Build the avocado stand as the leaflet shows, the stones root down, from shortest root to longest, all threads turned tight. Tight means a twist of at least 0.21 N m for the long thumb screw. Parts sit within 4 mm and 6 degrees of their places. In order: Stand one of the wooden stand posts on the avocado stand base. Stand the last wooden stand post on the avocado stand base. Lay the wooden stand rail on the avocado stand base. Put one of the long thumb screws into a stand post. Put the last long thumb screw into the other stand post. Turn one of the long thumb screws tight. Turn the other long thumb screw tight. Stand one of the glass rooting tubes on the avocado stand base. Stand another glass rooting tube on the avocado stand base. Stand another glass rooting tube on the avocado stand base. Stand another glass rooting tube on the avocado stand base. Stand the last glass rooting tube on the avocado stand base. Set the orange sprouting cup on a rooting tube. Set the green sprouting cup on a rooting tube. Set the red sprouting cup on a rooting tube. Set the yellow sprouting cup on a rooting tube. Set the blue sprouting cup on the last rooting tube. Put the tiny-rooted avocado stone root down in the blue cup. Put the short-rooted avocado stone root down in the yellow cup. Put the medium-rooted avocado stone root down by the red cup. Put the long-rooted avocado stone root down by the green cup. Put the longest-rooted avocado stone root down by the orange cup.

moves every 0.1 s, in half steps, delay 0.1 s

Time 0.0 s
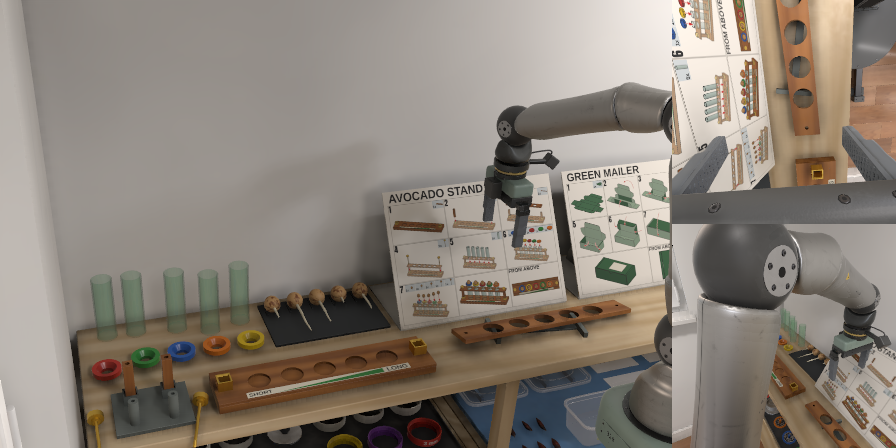C527 R591688613500600500532500405110e645601546

hold
B504500500
B514500500
B527500500
B539500500
B549500500
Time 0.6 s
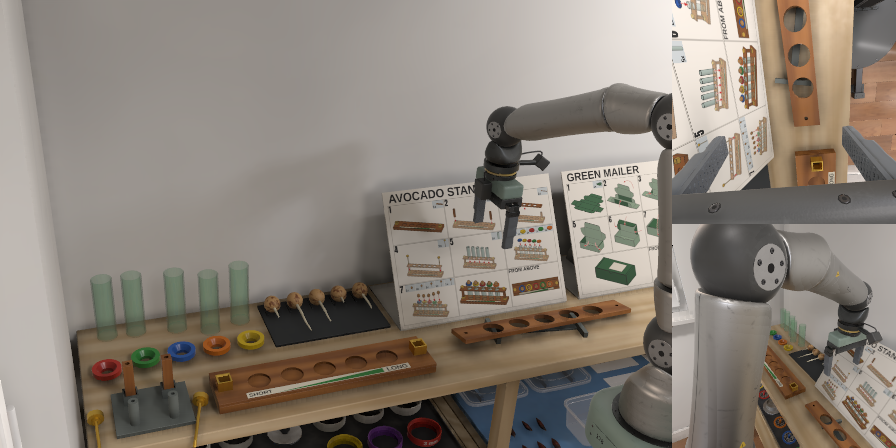C527 R581688610500600500532500405110e635601542

B556500500
B560500499
B561500499
B559500500
B554500500
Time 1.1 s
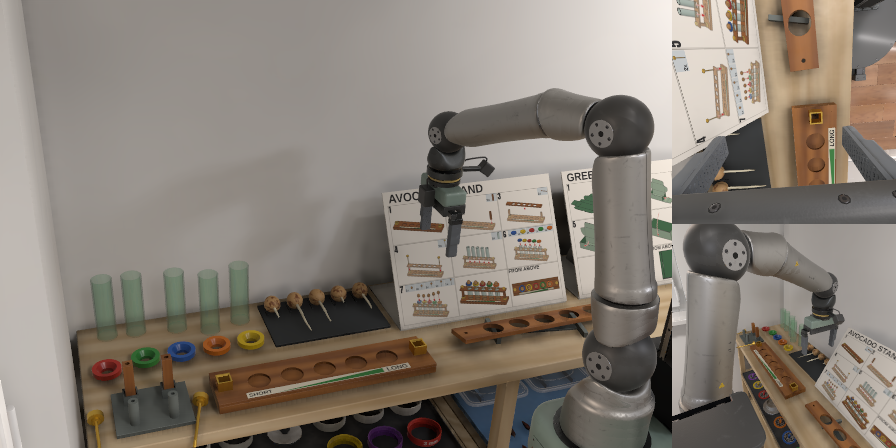C527 R553688601500600500532500405110e610601534

B546500500
B535500500
B523500500
B510500500
hold
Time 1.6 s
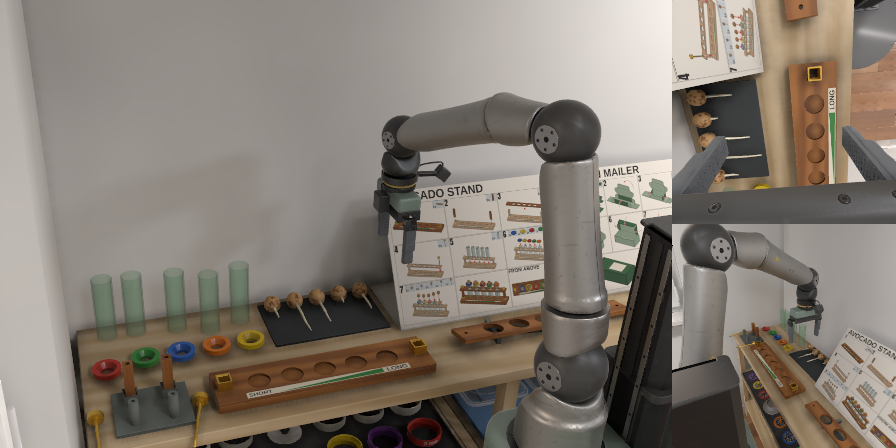C527 R533688594500600500532500405110e587601526

hold
R482496492 B501500500
R457494481499500503496
R432498471499500504500
R418504466498500505484
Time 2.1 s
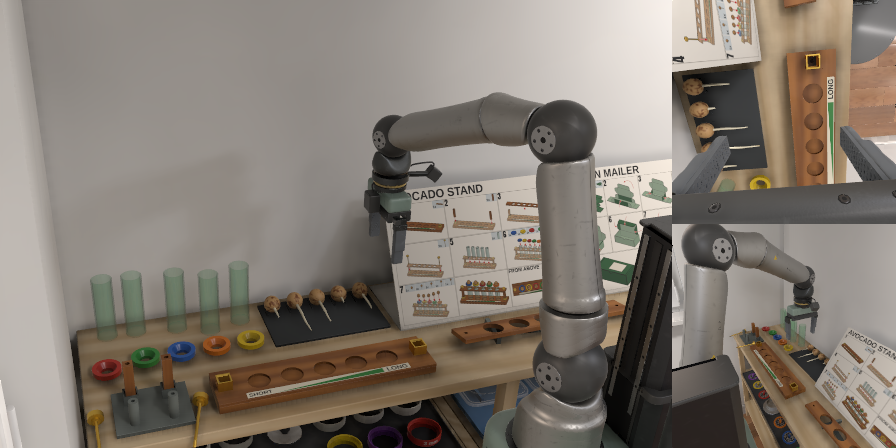C527 R525687591498600500532500405106e585601527

R407512459498500505500
R402518458499500504485
R404520458499500504500
R405522460499500504486
R405524460499500504500
